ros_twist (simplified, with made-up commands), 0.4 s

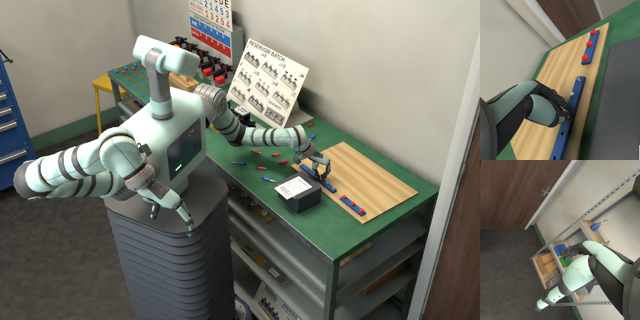R 356 -433 504, 0 0 -100, 100 0 0, 81, tips 13 -10 103, 18 89 104, 3 90 105. L 397 405 35, 0 0 -100, -89 -46 0, 3, tips 12 -32 104, 20 -49 105, 5 -47 105. Base. Camera 901 -1059 1284, -40 69 -60, 88 48 -4

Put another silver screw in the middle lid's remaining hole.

right_twist: {linear: {x: 0.000, y: 0.000, z: 0.000}, angular: {x: 0.00, y: 0.00, z: 0.00}}
right_gripper: {position: 0.081}
right_thumb: {thumb_x: 0.000, thumb_y: 0.000, thumb_z: 0.000}
right_index: {index_x: 0.000, index_y: 0.000, index_z: 0.000}
right_middle: {middle_x: 0.000, middle_y: 0.000, middle_z: 0.000}
left_twist: {linear: {x: 0.001, y: -0.001, z: 0.009}, angular: {x: 0.00, y: 0.00, z: 0.00}}
left_gripper: {position: 0.001}
left_thumb: {thumb_x: 0.000, thumb_y: 0.000, thumb_z: 0.000}
left_index: {index_x: 0.000, index_y: 0.000, index_z: 0.000}
left_middle: {middle_x: 0.000, middle_y: 0.000, middle_z: 0.000}
cmd_vel: {linear: {x: 0.000, y: 0.000}, angular: {z: 0.000}}
